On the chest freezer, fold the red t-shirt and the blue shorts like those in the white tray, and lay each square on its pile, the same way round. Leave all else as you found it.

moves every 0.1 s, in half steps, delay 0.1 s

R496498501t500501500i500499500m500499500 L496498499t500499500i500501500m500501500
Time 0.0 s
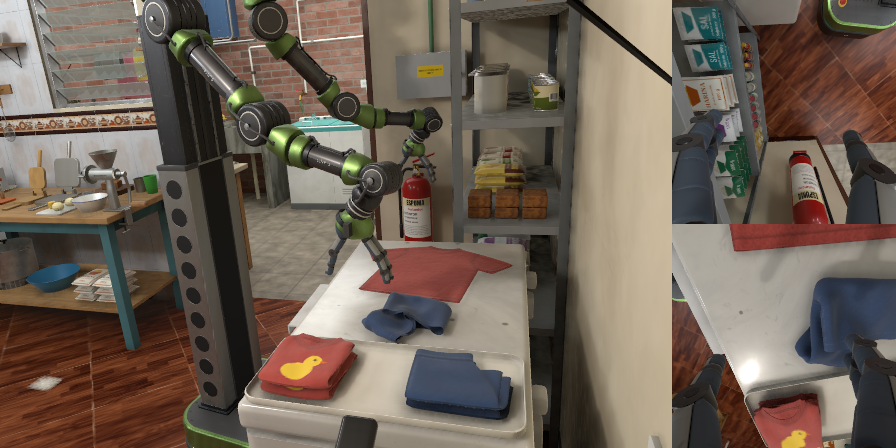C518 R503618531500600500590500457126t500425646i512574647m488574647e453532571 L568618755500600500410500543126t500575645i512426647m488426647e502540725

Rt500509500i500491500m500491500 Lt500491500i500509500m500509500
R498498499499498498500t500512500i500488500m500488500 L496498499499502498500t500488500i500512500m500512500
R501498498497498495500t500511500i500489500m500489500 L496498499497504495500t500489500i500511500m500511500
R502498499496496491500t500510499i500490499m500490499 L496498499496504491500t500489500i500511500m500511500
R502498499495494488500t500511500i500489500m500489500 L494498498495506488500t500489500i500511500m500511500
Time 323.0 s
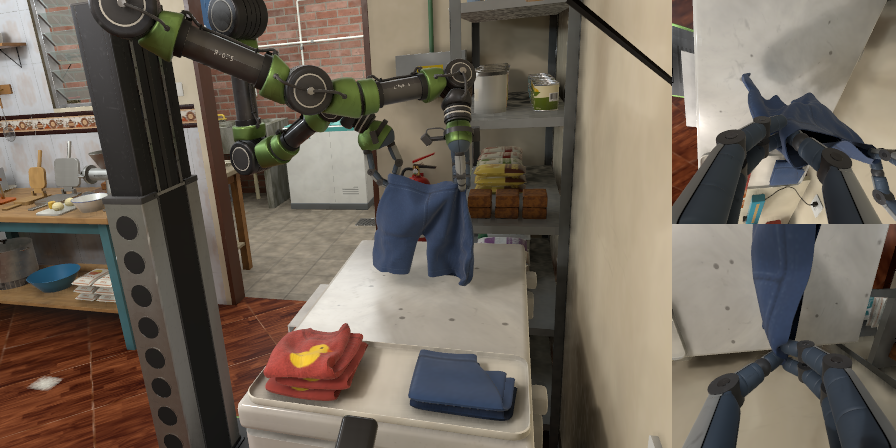C518 R568575549509598515521483596000t500491645i512505647m488505647e483513538 L528575570523597488596475488000t500505647i512494647m488494648e434561626

B500537500
B500547500
B500552500
B500550499
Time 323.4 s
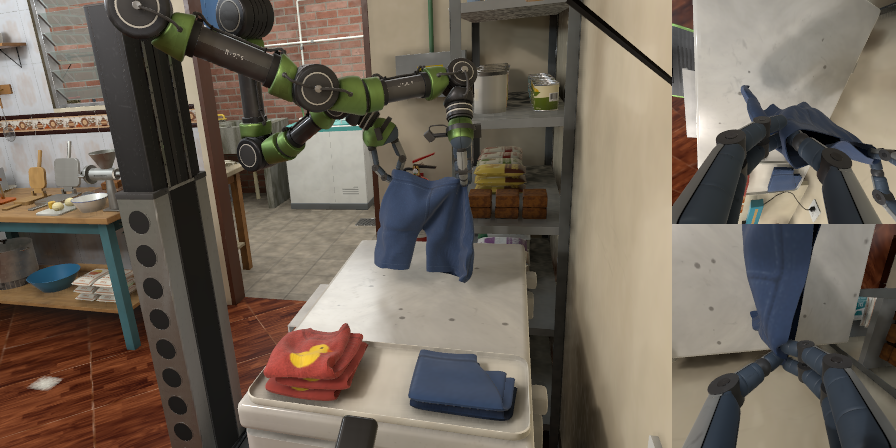C518 R573575563509598516521483596000t500491645i512505647m488505647e487513550 L532575584523597488596475487000t500505647i512494647m488494648e438561638

B500542499
B500528500
B500512500
hold
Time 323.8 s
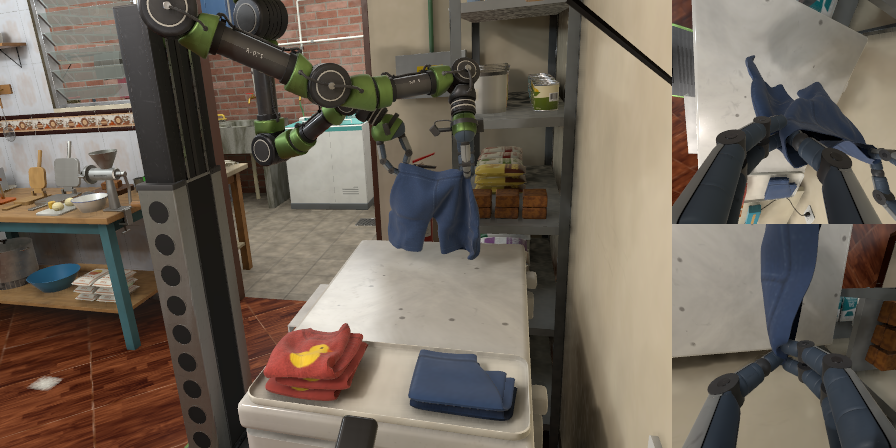C518 R579575581508599515521484596000t500491645i512505647m488505647e492514567 L538575602523596487596475488000t500505647i512494647m488494648e444561655

hold
hold
hold
hold
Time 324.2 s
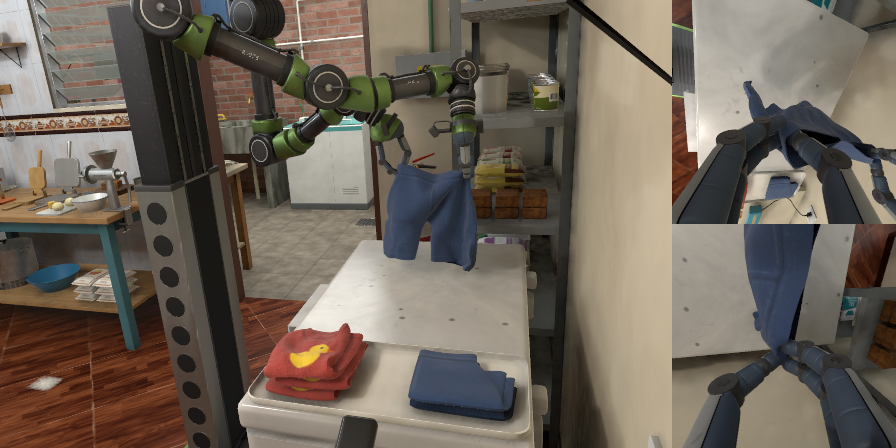C518 R577575576509598516522483596000t500491645i512505647m488505647e492514566 L537575597523597488596475487000t500505647i512494647m488494648e444561655

hold
hold
hold
hold
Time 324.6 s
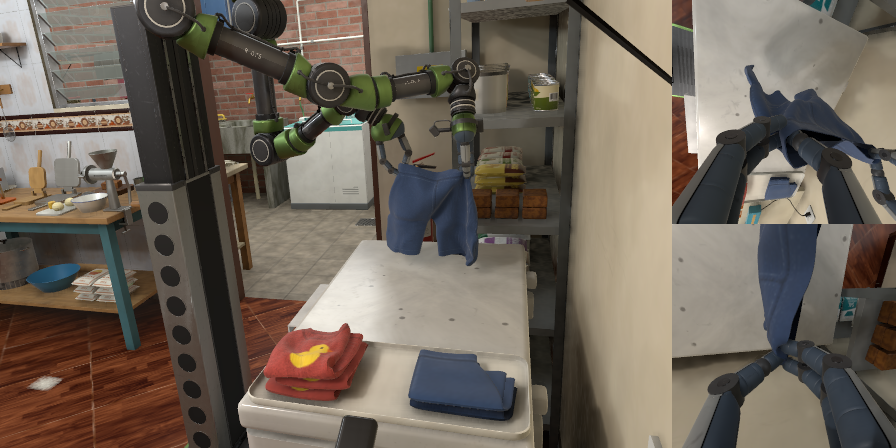C518 R578575579508599515522484596000t500491645i512505647m488505647e492513567 L538575600523596487596475487000t500505647i512494647m488494648e444561655

hold
hold
hold
hold
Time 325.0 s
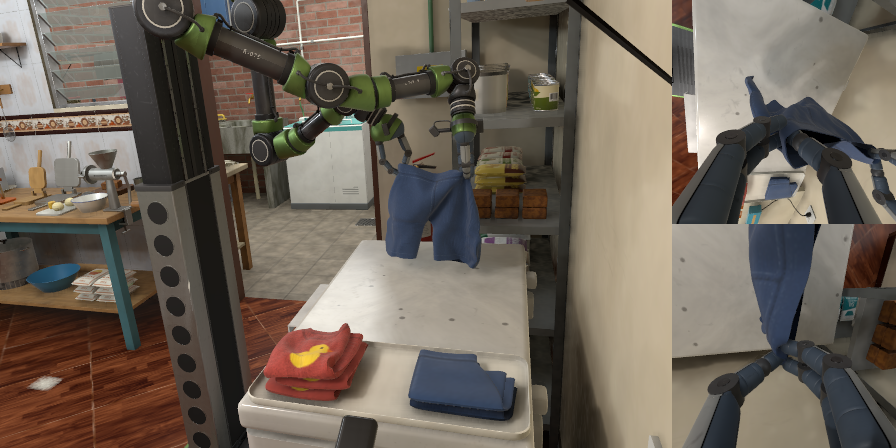C518 R578575578509598515522483596000t500491645i512505647m488505647e492513567 L537575599523597488596475487000t500505647i512494647m488494648e444561655

hold
hold
R495500496 L497500497
R495504495 L495504496
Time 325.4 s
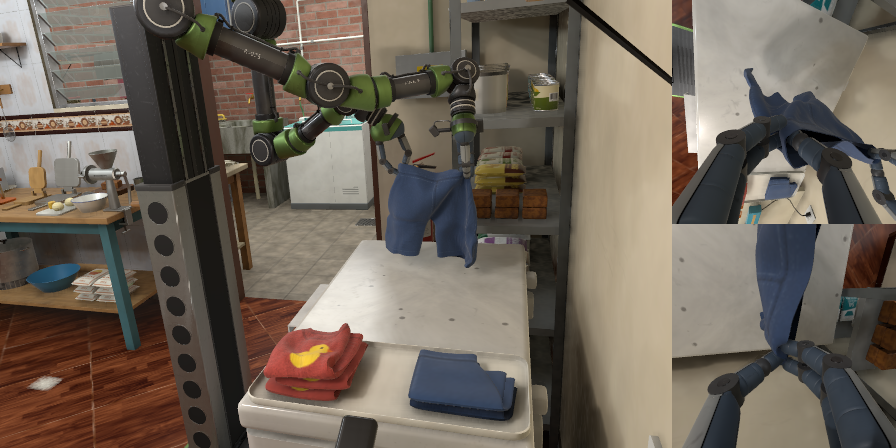C518 R578575578509598515522483596000t500491645i512505647m488505647e492513567 L537575599523597488596475487000t500505647i512494647m488494648e444561655

R493510494 L495510495
R493516494 L493518494
R492524492502500501500 L492524492502502499500
R491530489502500499500 L491530489
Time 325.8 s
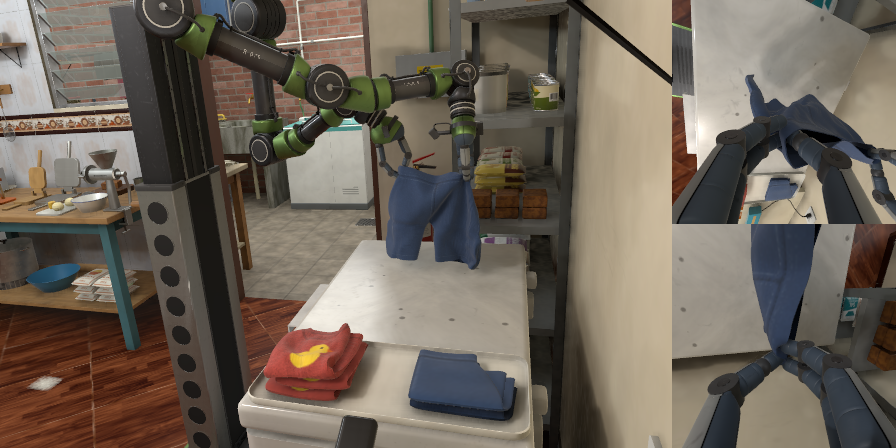C518 R577577578509598515522483596000t500491645i512505647m488505647e492514567 L537577599523597488596475487000t500505647i512494647m488494648e443561656

R488532484 L489532487504502499500
R485532481502500499500 L486532484504502499500
R484528477504500499500 L483528479503502497500
R482526474505500497500 L482526474504504495500
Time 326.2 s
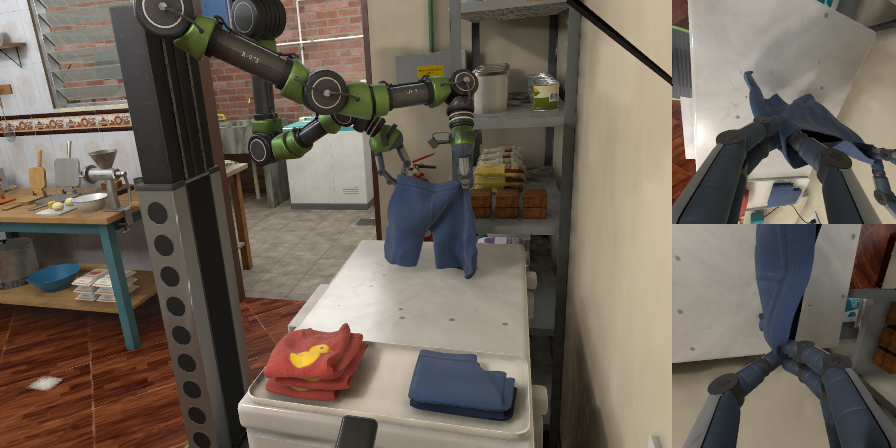C518 R576582575509598517521482596000t500491645i512505647m488505647e490517565 L536582597523597490596475486000t500505647i512494647m488494648e442561657

R479522469505502497500 L479522471504504493500
R478520467505502497500 L478520469506504493500
R475518464505502497500 L476520466506504493500
R475520464507502498500 L475518464505504495500
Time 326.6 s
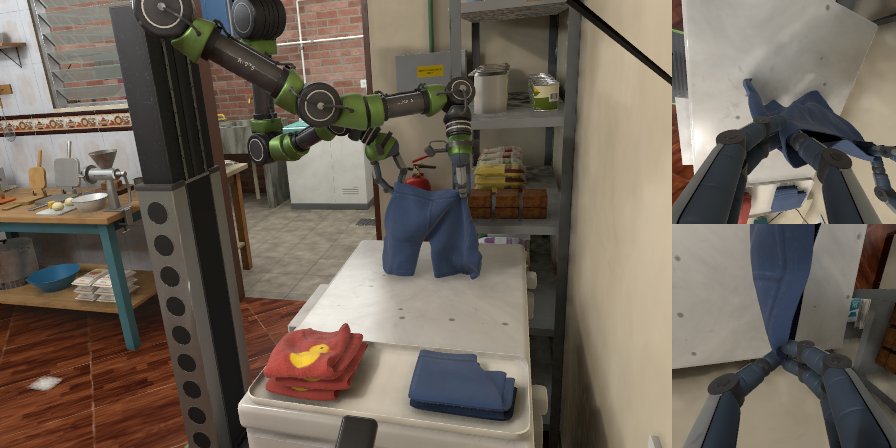C518 R573586571510598519522479595000t500491645i512505647m488505647e487523562 L533586592527596491595472483000t500505647i512495647m488494648e441561658

R475520464 L475520464504506495500
R477520464507502498500 L477520464504506495500
R476520466505500497500 L478522467506506493500
R478522469505500495500 L478522469506504493500
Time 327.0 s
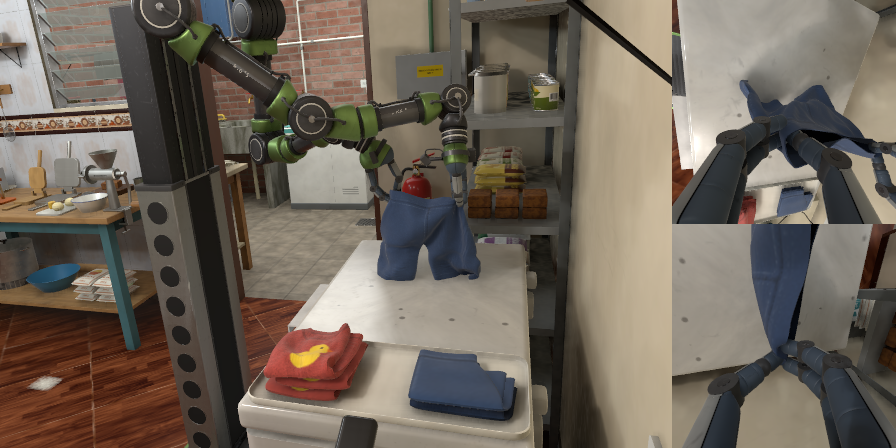C518 R570589565512597523523475594000t500491645i512505647m488505647e482530558 L529590587529595493593470479000t500505647i512495647m488494648e442561659

R478524469505500495500 L478522469506504493500
R479524469507502498500 L478524469505506495500
R479524471507502498500 L479524469505506495500
R479524469507502498500 L479524471505506495500
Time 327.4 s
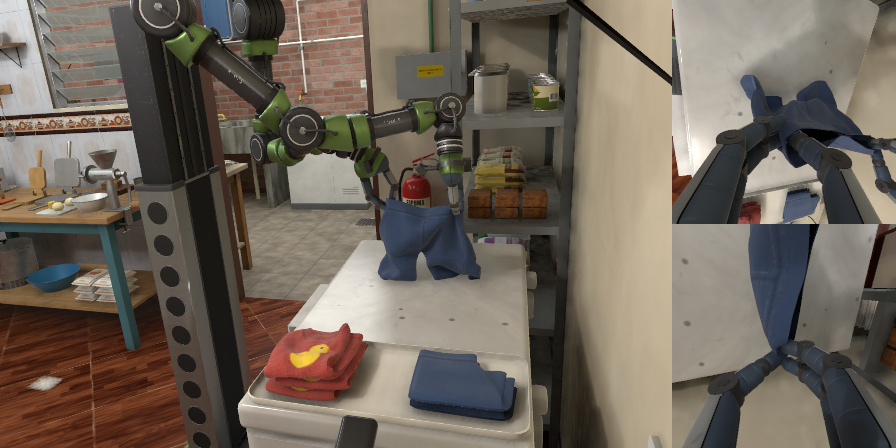C518 R567593560514596526522472593000t500491645i512505647m488505647e477535555 L526594582532595496591468476000t500505647i512495647m488494648e443561658

R479524471 L479524471505506495500
R480522474505502497500 L480524474505504495500
R484520477 L484520477505504495500
R486516482505500497500 L486518482
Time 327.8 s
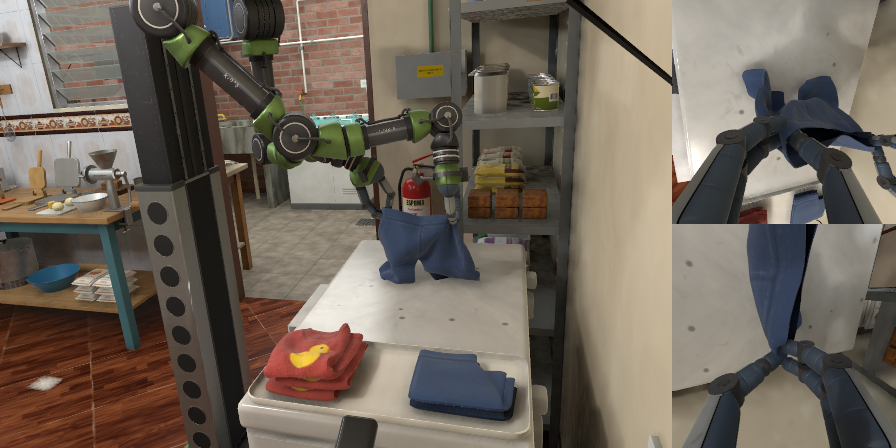C518 R564597556515595529523469592000t500491645i512505647m488505647e473539552 L524598577535594498590466472000t500505647i512495647m488494648e444561658

R489512489 L489512487503502497500
R492508492502500499500 L492508492
hold
hold
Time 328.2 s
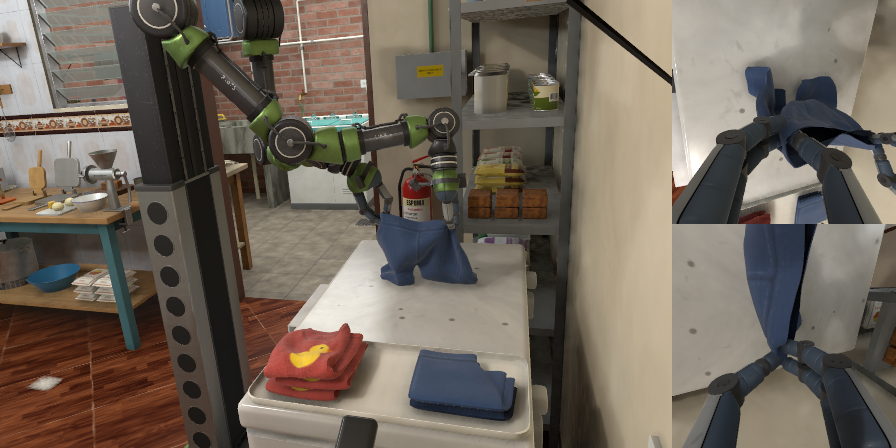C518 R562600554516594530523467592000t500491645i512505647m488505647e471540550 L522600575536593499589465470000t500505647i512495647m488494648e445561657

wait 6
R496500499 L496500499
R495502496 L495502496501502498500
R493506494502500499500 L493506494502502499500
R490510491 L490510491
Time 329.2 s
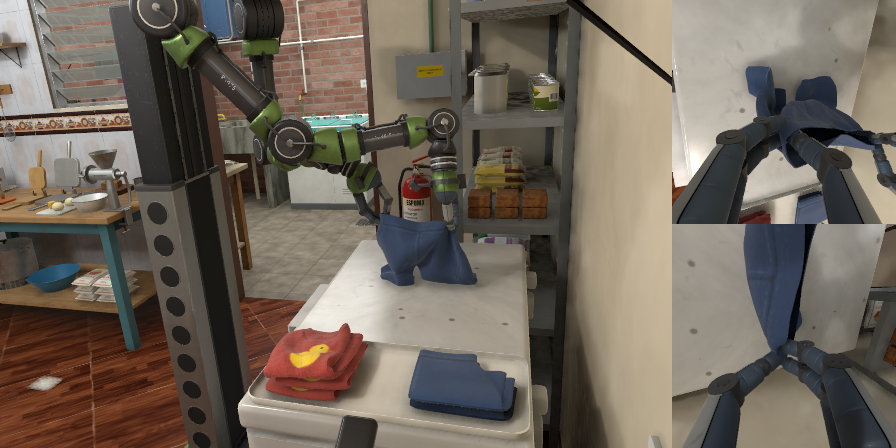C518 R562600553516594530523467592000t500491645i512505647m488505647e471541550 L522600575536593499589465470000t500505647i512495647m488494648e445561656

R489516487505502497500 L489516487505504497500
R486520482505502497500 L486520482505504495500
R484524477507502498500 L484524477505506495500
R482528474509502496500 L482528474505506495500
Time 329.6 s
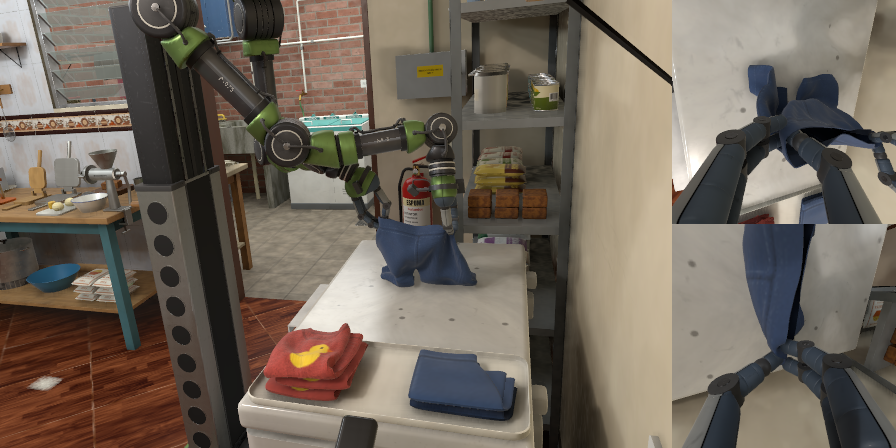C518 R561602552517593532523465591000t500491645i512505647m488505647e469542549 L521602573538593501588464468000t500505647i512495647m488494648e445561656

R479532471509502496500 L479532471508506494500
R479534469509502496500 L479534471508506494500
R479532469509502496500 L478534469508506494500
R478534469509502496500 L479532469508506494500
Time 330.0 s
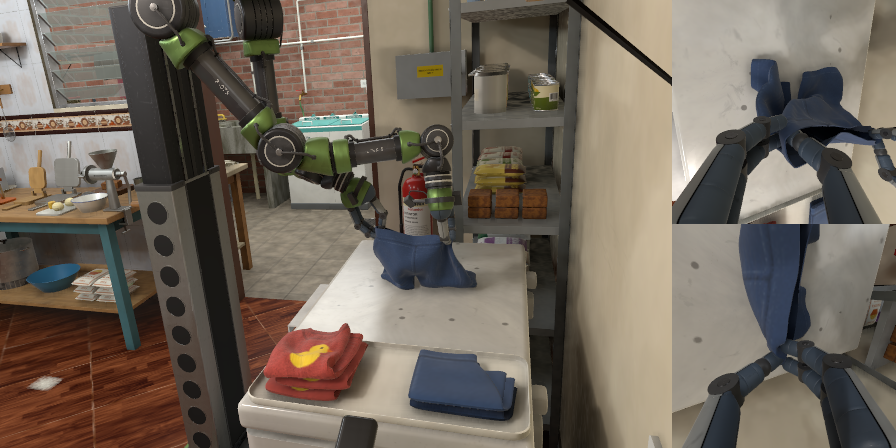C518 R558607547519591536523460589000t500491645i512505647m488505647e465545546 L518608569541591503586463464000t500505647i512495647m488494648e447561653

R479534469510502494500 L478534469508506494500
R478534469508502494500 L479534469508506494500
R478532469507502496500 L479532469508506494500
R480532467507502496500 L479532469508506494500
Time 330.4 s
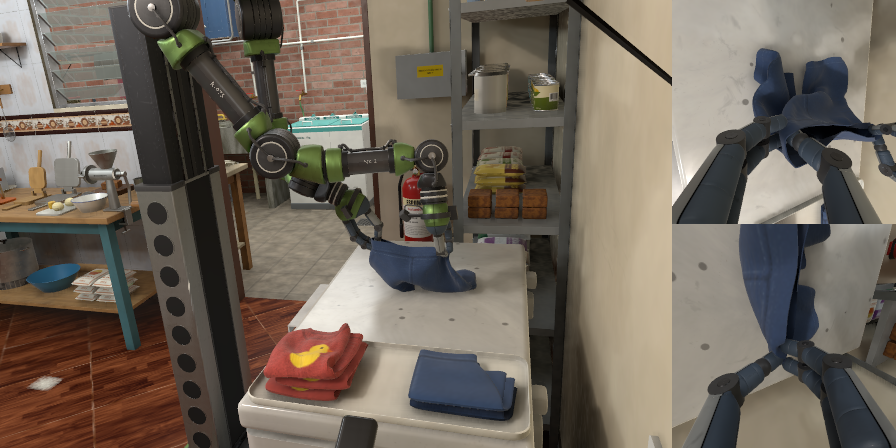C518 R555613542522589541523454586000t500491645i512505647m488505647e461547543 L515613564544590506583462459000t500505647i512495647m488494648e448561649

R480532467509502496500 L478532469508506494500
R479534469509502496500 L478532469507506496500
R478532469509502496500 L478532469507506496500
R478532469509502496500 L479532469507504496500
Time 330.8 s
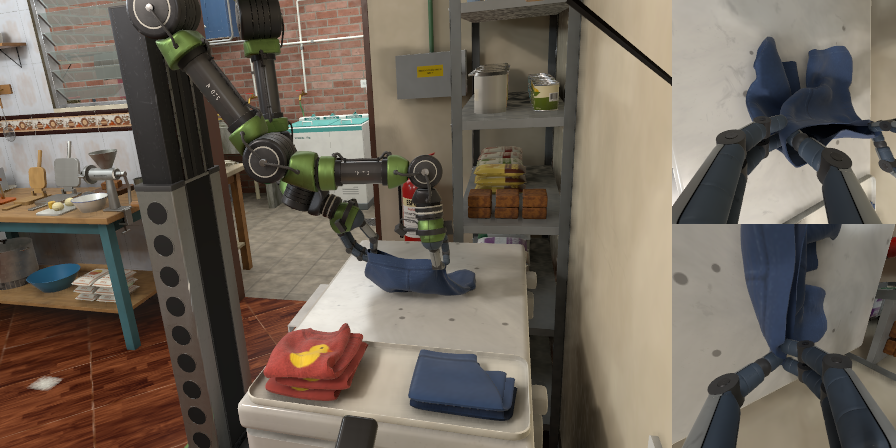C518 R552619537524586545523450583000t500491645i512505647m488505647e459549541 L512619558547588509580461455000t500505647i512495647m488494648e449561644

R478530467509502496500 L479532469508504494500
R478532469509502496500 L480532467508504494500
R478532467509502496500 L478532467507506496500
R479532469509502496500 L478530469507506496500
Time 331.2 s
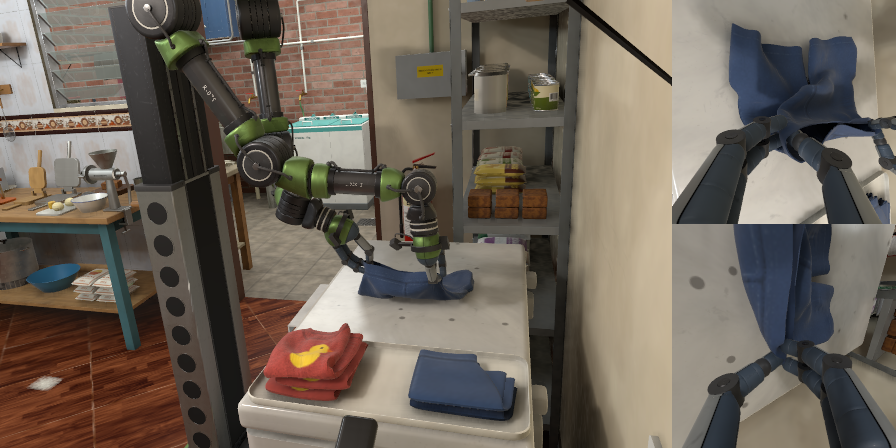C518 R549624532526583549523445580000t500491645i512505647m488505647e456550538 L509624553550586511578461451000t500505647i512495647m488494648e450560637

R478530467509502496500 L478530469507506496500
R479530469509502496500 L478530469507504496500
R478530467507502496500 L478530467507504496500
R478528467507502496500 L478528467507504496500
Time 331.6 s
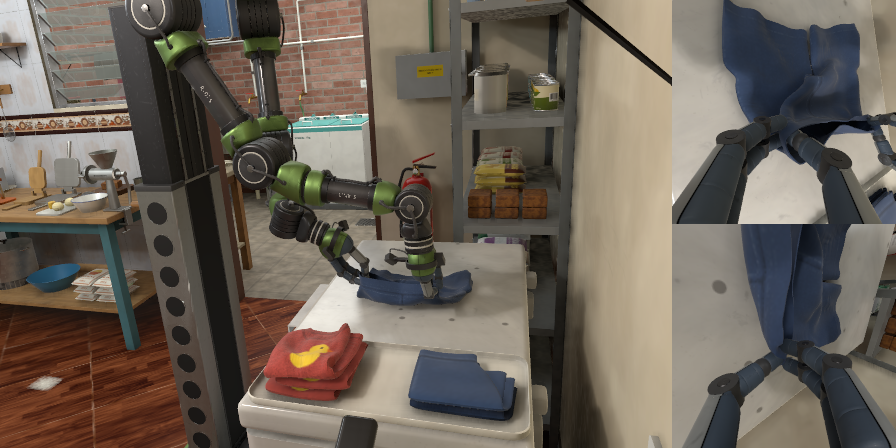C518 R546629526528580554522440577000t500491645i512505647m488505647e455550535 L506629548553584514575461447000t500505647i512495647m488494648e450558630

R478528467507502498500 L478528467507504496500
R479526469507502498500 L478528469507506496500
R481524472 L481526472507504496500
R482520474505502497500 L482522474507504498500
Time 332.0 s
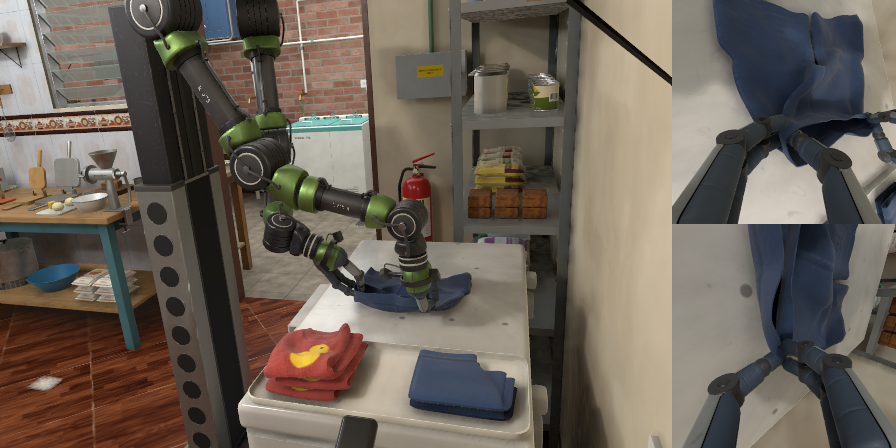C518 R543634521530577557522436574000t500491645i512505647m488505647e454550532 L502634542555582516573462444000t500505647i512495647m488494648e450555620

R485516479 L485516479
R488514484 L488512484502502499500
R491508489502500501500 L490508491502502499500
R493506494 L493506494
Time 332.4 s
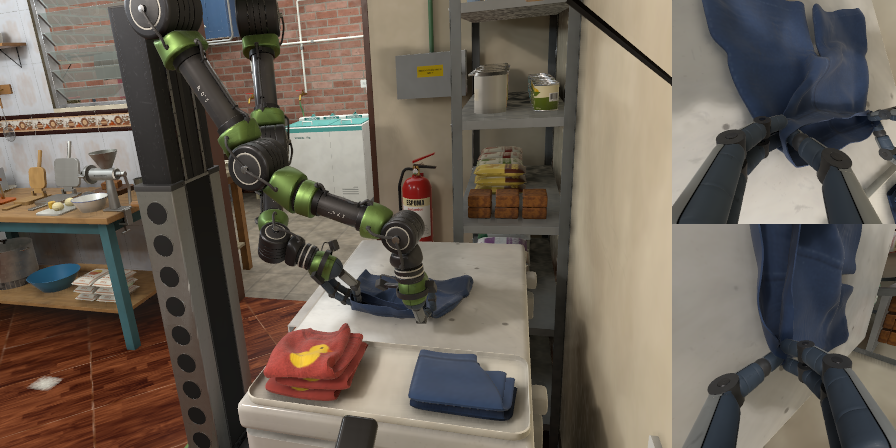C518 R540637517531575558522434572000t500491645i512505647m488505647e454549529 L500637538557581518572463441000t500505647i512495647m488494648e450551611

hold
hold
hold
hold
